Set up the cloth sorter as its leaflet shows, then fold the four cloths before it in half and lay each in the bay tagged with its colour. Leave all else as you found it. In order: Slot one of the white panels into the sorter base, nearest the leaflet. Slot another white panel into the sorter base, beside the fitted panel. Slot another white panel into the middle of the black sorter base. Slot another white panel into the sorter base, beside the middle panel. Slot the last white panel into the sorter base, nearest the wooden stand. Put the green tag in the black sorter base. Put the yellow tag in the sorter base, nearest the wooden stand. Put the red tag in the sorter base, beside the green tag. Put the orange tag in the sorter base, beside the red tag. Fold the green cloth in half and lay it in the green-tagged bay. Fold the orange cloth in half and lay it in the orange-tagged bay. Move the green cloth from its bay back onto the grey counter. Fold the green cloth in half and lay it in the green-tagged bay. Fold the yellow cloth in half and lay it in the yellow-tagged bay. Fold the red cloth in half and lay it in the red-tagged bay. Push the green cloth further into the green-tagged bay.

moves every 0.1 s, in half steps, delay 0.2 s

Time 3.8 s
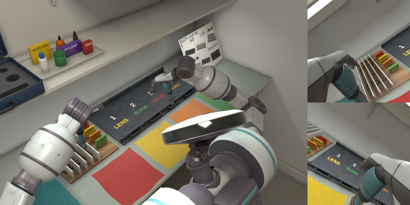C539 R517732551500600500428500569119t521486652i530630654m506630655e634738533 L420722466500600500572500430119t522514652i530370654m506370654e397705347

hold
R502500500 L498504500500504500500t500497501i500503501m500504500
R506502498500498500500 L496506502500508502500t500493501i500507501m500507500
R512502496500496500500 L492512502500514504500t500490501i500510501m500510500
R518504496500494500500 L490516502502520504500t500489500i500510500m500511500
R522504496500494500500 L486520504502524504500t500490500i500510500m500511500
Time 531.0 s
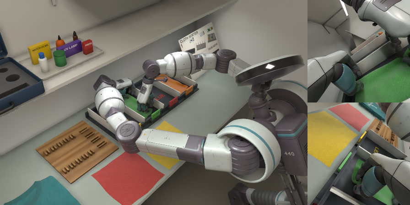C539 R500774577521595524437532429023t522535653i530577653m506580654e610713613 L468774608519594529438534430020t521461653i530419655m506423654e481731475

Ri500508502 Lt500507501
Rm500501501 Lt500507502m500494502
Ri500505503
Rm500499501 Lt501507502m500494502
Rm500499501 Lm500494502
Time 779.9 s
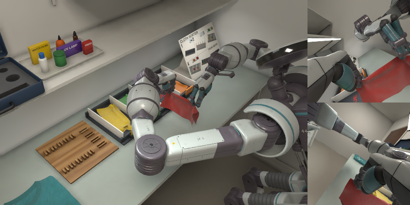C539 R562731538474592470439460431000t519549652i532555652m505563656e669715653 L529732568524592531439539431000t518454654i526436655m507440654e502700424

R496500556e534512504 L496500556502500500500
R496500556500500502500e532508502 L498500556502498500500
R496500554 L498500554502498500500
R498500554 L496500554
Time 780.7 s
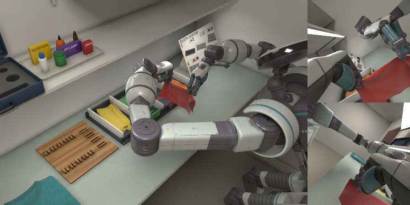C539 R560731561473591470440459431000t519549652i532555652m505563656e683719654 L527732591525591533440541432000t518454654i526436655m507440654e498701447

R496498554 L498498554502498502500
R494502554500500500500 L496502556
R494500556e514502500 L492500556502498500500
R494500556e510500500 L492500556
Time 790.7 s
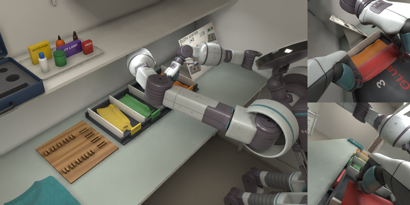C539 R528759602480595477437470428000t519549652i532555652m505563656e663731649 L496759633489599495435489425000t519454654i526436655m507440654e510692512

R486522486 L486522486492500508500
R486522486498500502500 L488520488492500508500
R486522484 L486520486492500508500
R486520484 L486520486494500506500
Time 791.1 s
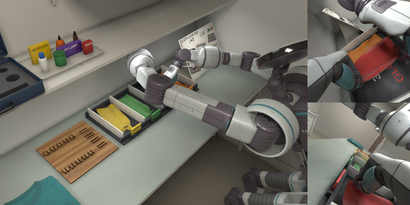C539 R525763599480595476438469428000t519549652i532555652m505563656e660733647 L493763630483598489435480426000t519454654i526436655m507440654e511692513

R486520486 L486520486494500506500
R486522484 L486520484494500506500e500496500
R486520484498500502500 L488520486494500506500e500498502
R486520484 L486520486494500504500e502498498
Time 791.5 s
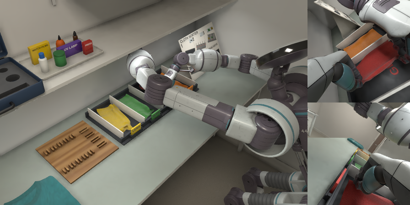C539 R522768596479595476438468429000t519549652i532555652m505563656e658736646 L490768627479596484436474427000t519454654i526436655m507440654e511693513

R488518486 L488518486496500504500e498502498
R488514488 L488514488e496502496
R492512490 L492512490498500502500
R494508494498500502500 L494506496
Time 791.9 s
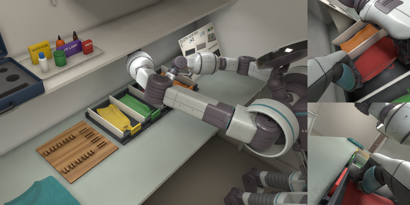C539 R519772592478594475438467429000t519549652i532555652m505563656e655739644 L487771624476595480437469428000t519454654i526436655m507440654e511692513

L498504498
hold
L500500500
hold
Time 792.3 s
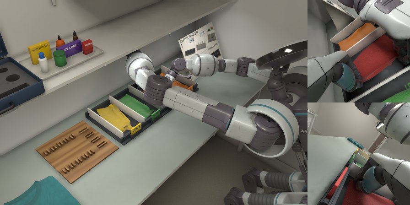C539 R518774591477594474438465429000t519549652i532555652m505563656e654741643 L486773622475595479438468429000t519454654i526436655m507440655e510693513

Rt505524491i497489495 Lt506471489i503520492
R502498502t505516494i497496498m501495496 Lt505479492i503513494m500502497
R504496502t504501499i499510502m501507499 L500498502t504495497i503499498m499491499
Rt505490501i501518502m501512500 Lt503507500i503488500m499484501
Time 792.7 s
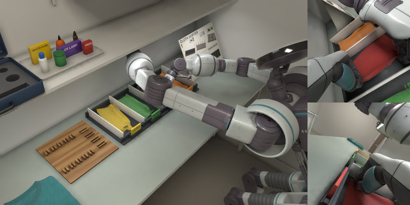C539 R518774591477594474438465429000t518549652i531556653m505563656e654741643 L486773622475595479438468429000t518454654i525436655m507440654e510693513

Rt506488501i501520502m501513499 Lt502510500i502484501m500486500
R500500500t504490501m501510500 Lt501511501i502487500m500490501
Rm500512501 L500500498t500505500i501495500
R496500496500500500500t500499500m500512502 Lt500501500i500501499
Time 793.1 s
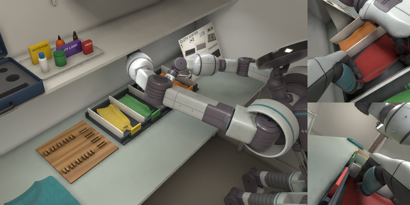C539 R519773592477594474438465429007t521542653i529570655m506569654e655740643 L486773622475595479438468429011t521458653i529426655m506426655e510693513

Rm500513502
Rm499514503 Lt500499500
Rm499514504
Rm499514504
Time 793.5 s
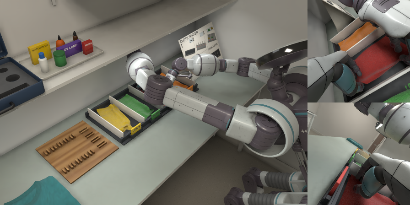C539 R519773592477594473438465430016t522538653i530577655m506573652e656741644 L486773622475595479438468429020t522462653i530422654m506422655e510693513

Rm499514504
Rt499500500m499514504 L498500498
Rm499515505 L496500496
hold
Rt500500501m499515504 L498500498
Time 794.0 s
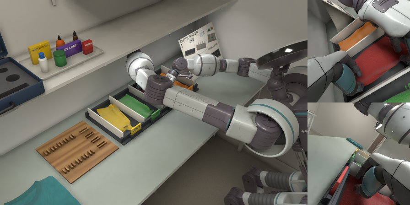C539 R519773593476593473438464430017t521538653i530577655m506575653e656741644 L486773622475595479438468429019t522462653i530422654m506422655e510693513

R492498490
Rm499515504
R492494490t500499500m499515503 L498498498
R490490488e488486500 L498492498
R490480488t500498500m499515503e486478502 L496482496502500498500
R490470486504498498500t500499500 L496472494504500496500
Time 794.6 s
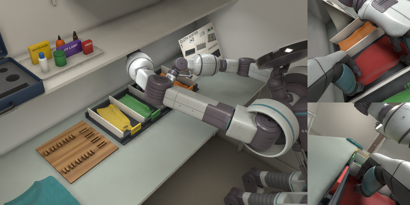C539 R519773593477593473438465430017t521539654i530577655m506577655e656741644 L486773622475594479438468429019t522462653i530422654m506422655e510693512

R490464484506498494500 L498466492508500492500
R492456486508498492500 L500460494514500488500
R494454486512498490500t500501500 L500458492518500484500
R496456492514498488500 L502456492520500482500
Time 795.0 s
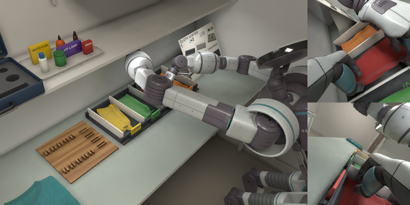C539 R519768592478594475437466430019t521538654i530577655m506577654e655736645 L486767622478596482437472428019t522462653i530422654m506422655e509691510

R498454496514498488500m500501501 L504456494520500480500e482502460
R502454500512500488500m501491498 L504456494520500480500e484502460
R504456498512500488500m501488497 L504458496518500482500e486512464
R502462498510500490500m501490497 L504466494516500484500e486516472
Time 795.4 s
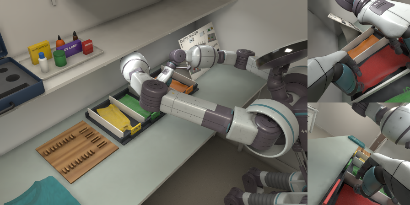C539 R518759590485597483436477427025t521538654i530577655m505591658e649726645 L486758620489599496435490425019t522462653i530422654m506422655e505692500

R498470498508500492500e482460500 L502474496512500488500
R498478500506500494500 L500480498510500490500
R500484500504500496500m500499500 L502486500
L502498498502500496500
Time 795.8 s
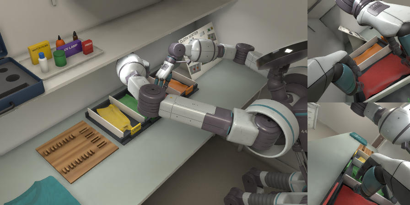C539 R519751591492599491434488426019t521538654i530577655m506579655e645717646 L488751620500600508434506425019t522462653i530422654m506422655e503694494

hold
hold
R500500500
hold
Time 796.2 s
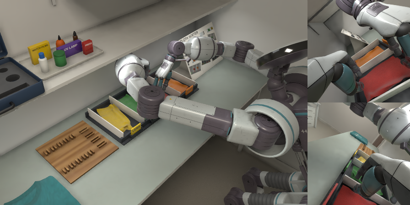C539 R519749591494600492434490425019t521539654i530577655m506578655e644714645 L488749620503599511434510425019t522462653i530422654m506422655e502695493

hold
L502500502
hold
hold
hold
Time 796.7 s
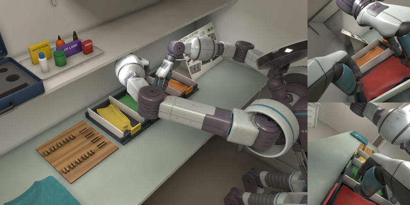C539 R519749591493600492434490425019t521539654i530577655m506578655e645714645 L489749620503599511434510425019t522462653i530422654m506422655e502695493

Rt500504500i500495500m500496500 L492500490t500504500i500496500m500496500
Rt500506500i500494500m500495500 L482500478502500500500t500508500i500493500m500493500
Rt500506500i500493500m500495500 L472498464502500498500t500511500i500490500m500490500
R498500498t500506500i500493500m500495500 L466498454502500496500t500511500i500489500m500489500
R498500500t500505500i500493500m500495500 L456498442502500494500t500511500i500489500m500489500e488506456
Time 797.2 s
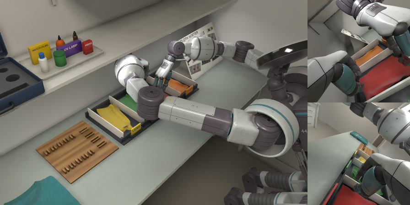C539 R519749591493599492434490425013t521541654i530574655m506575655e645714645 L487749618503599511435510425026t522465653i530419654m506419655e502695491

R498500500502500498500t500505500m500495500 L448500434502500494500t500511500i500489500m500489500e488506452
Rt500505500i500496499m500494500 L444498430502500494500t500512500i500489500m500489500e490508448
Rt500503499i500497499m500499500 L446500430502502494500t500512500i500489500m500489500e492512452
R498500500t501511496i500492497m500496498 L446498430502502494500t500512500i500489500m500489500e492512458
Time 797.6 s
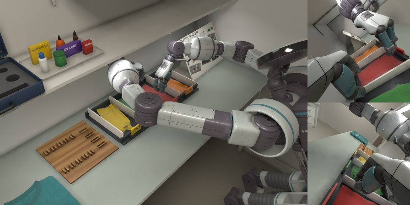C539 R519749591494600493434491425000t521548654i530566655m506569655e644714645 L478748607506599513435514425053t521478653i530405654m506405655e499697481

Ri500493497 L446500432502500494500t500512500i500489500m500489500e494508458
R498500500t501506498i500496498m500498499 L444498430502500494500t500512500i500489500m500488500e496504460
R496500500502500498500t501503500i500497499m500501501 L446498430502500494500t500511500i500489500m500488500e496508464
R496500500t500502499i500497499 L448498428502500496500t500511500i500489500m500489500e496508462
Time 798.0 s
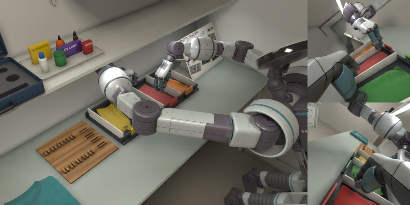C539 R518749591494600493434491425000t521552653i530565655m506565653e644714645 L468749591510598515435518426081t521493653i530391655m506391655e498699471

R494502498502500498500 L454502426502500496500t500510500i500492501m500489500e496508460
R492500498502500498500 L467498420502500496500t500510498i500491499m500490499e496504448
R492502498504500498500 L483500416500502496500i500494499m500493500e500504436
R492502498504500496500 L501498414500500496500t500504499m500496500e500502422
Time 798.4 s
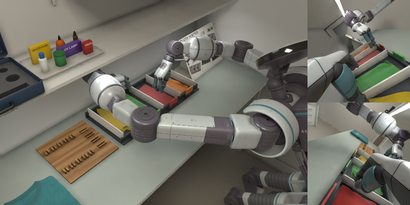C539 R518749591495600494434493425000t521551653i531565655m506566654e642713645 L457748576514597518436522427110t521507653i530376655m506377655e497701462

R490500496504500496500 L515496416e507500408
R488502496504500496500 L529496416e509500404
R486502496504500496500 L539496420e513500406
R486504496504500496500 L542498422500502498500e519500406
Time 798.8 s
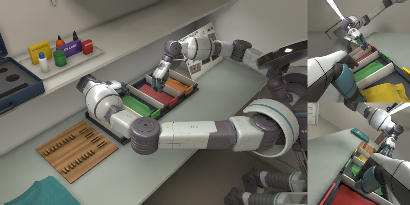C539 R516750590498600497434496425000t521551653i531565655m506566654e639711643 L457748558516597519436524427119t521514652i530372654m506370655e498701446

R486504496506500496500i500498499 L542498424e521500412
R484506496506500496500 L544500424e525502412
R482504494506500496500 L544498424e527502416
R482506492506500494500 L546498426e529502420
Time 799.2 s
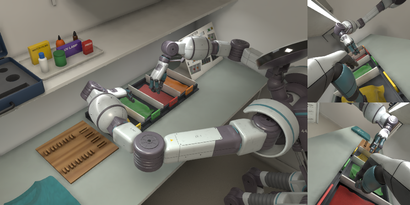C539 R513751590501600500434501425000t521551653i531565655m506566654e635710641 L466747541515597519436524427119t521514652i530371654m506370655e502701426

R482508492506500494500 L548496428e533498420
R480514492508500494500 L554496432498500500500
R474516490510500492500 L560492438496500502500
R468520486512500490500 L568490444496500502500
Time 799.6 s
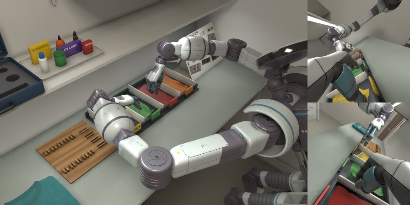C539 R509752588505600504434506425000t521551652i531565655m506566654e629708638 L476747526516597519436524427119t521514652i530371654m506370655e509701408

R462528480512500488500 L572490450496500502500
R458534476514500488500e436486454 L576490458494502502500
R458536478516500488500e434484450 L576488464494502502500
R462532480514500490500e444488454 L570486470494500502500
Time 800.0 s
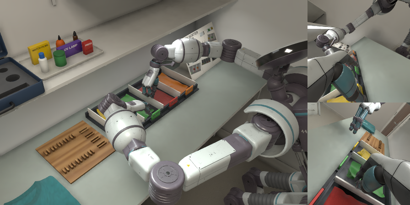C539 R503757586512599512435517426000t521551652i531565655m506566654e619706632 L490745514513598516436521426119t521514652i530371654m506370655e517702392

R468530482512500492500 L560490474496500502500
R476520488510500494500 L544492482498500502500
R484516492506500496500 L532494488498500500500
R490508496i499497499 L516496494
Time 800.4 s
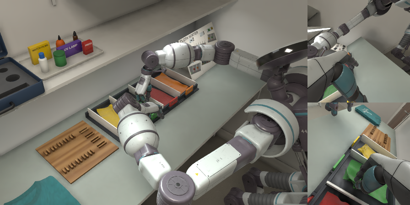C539 R496764581519596521437529428000t521551652i531565655m506566654e607704621 L505742507510599512435516426119t521514652i530371654m506370655e524702383

R498502498502500500500
R500500500 L500500500
R500500500
hold
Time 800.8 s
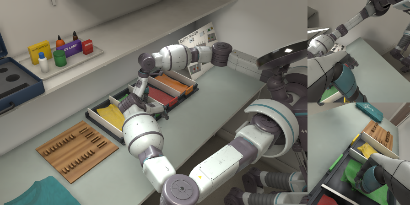C539 R494766580521595524437532429000t521551652i530565655m506566654e604704618 L509742506510599511435515425119t521514652i530371654m506370655e526702381

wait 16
Ri500498499
hold
hold
hold
hold
hold
hold
hold
hold
hold
hold
hold
hold
hold
hold
hold
R502504500
R502508498
R504512496
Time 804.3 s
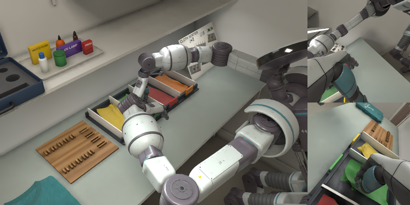C539 R494766580521595525437533429000t521551652i530566654m506566654e604704618 L509742506510599511435515425119t521514652i530371654m506370655e526702381

R504514494
R506518494i500497500
R506522494
R508522492i500497499
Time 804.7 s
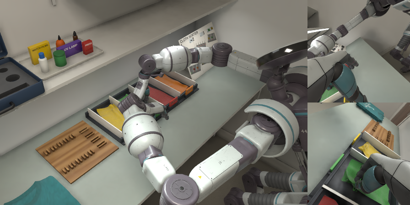C539 R494768579521595525437533429000t521551652i530566654m506566654e604705618 L509742506510599511435515425119t521514652i530371654m506370655e526702381

R510522490
R514516488t501506498i499492498m500499499e510502508
R518512486t502516495i499486496m500495498e510498510
R518506484t504525490i498479492m500493496
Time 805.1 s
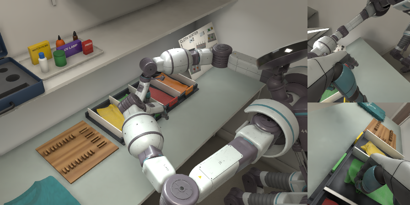C539 R496772578521595525437533429000t521551652i530565655m506566654e605708619 L509742506510599511435515425119t521514652i530371654m506370655e526702381

R518508484
R516506486
R514506488i494486493
R510502490i494488494
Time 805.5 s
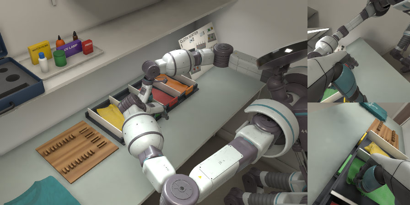C539 R500774575521595525437533429000t520555652i534559654m506563653e607708621 L509742506510599512435515425119t521514652i530371654m506370655e526702381

R508502494i496486494
R504502496t508520492
hold
hold
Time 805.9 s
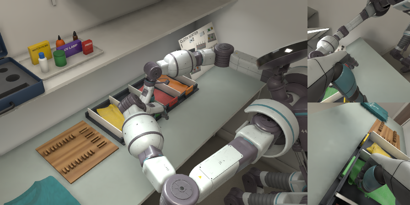C539 R502775573521595525437533429000t516557651i529560654m505565653e609708623 L509742506510599512435515425119t521514652i530371654m506370655e526702381

hold
hold
Ri498485493
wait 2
Ri495488494
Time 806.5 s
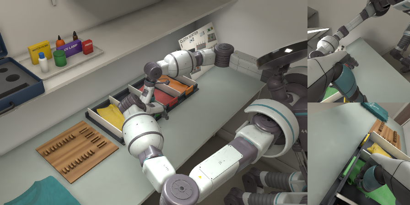C539 R502775573521595525437533429000t517557651i531559654m505565653e609708623 L509742506510599511435515425119t521514652i530371654m506370655e526702381

hold
hold
Ri499486493
hold
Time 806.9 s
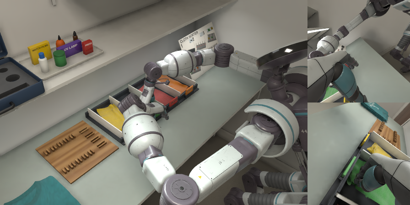C539 R502775573521595525437533429000t516558650i530558653m505566654e609709623 L509742506510599511435515425119t521514652i530371654m506370655e526702381

hold
Ri498488494
hold
hold
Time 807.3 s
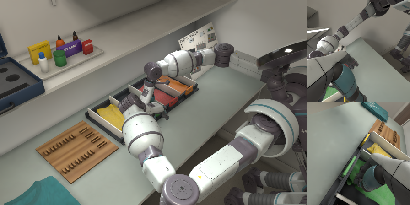C539 R502775573521595525437533429000t517559650i531557653m505567654e609708623 L509742506510599511435515425119t521514652i530371654m506370655e526702381

Ri495490495
Ri495491496
Ri496490495
Ri498487494
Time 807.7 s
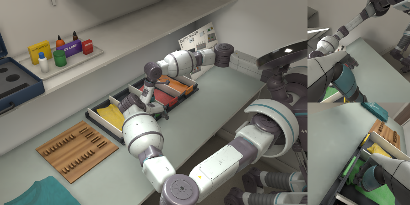C539 R502775573521595525437533429000t518559650i533556652m505567654e609708623 L509742506510599511435515425119t521514652i530371654m506370655e526702381

hold
Ri496489495
hold
Ri498488494
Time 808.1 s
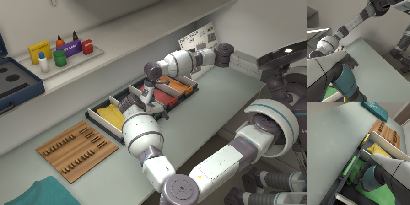C539 R502775573521595525437533429000t518560650i532556653m505567654e609708623 L509742506510599511435515425119t521514652i530371654m506370655e526702381

Ri502487494m502490496
hold
hold
hold
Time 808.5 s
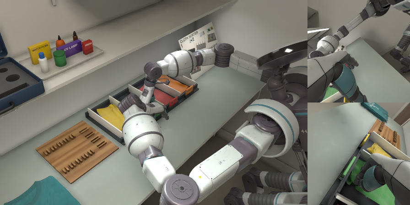C539 R502775573521595525437532429000t515559650i528556652m505568655e609708623 L509742506510599511435515425119t521514652i530371654m506370655e526702381

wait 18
R498502500
R496502502
R494502506
R492502508
R490502510
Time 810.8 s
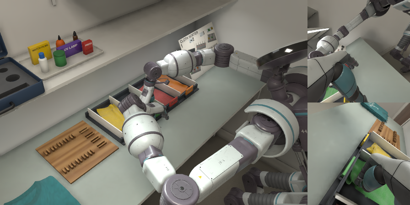C539 R502775573521595525437532429000t514559650i527556652m505568655e608708622 L509741506510599511435515425119t521514652i530371654m506370655e526702381

R488502512
R486502514
R488502512
R488502512
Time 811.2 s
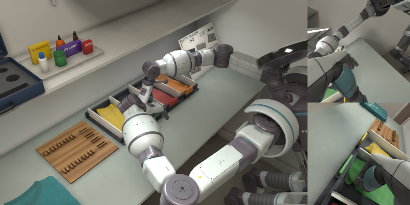C539 R500775575521595525437532429000t514559650i527556652m505568655e607709621 L509741506510599511435515425119t521514652i530371654m506370655e526702381

R490502510
R492504508
R494504506e496494496
hold
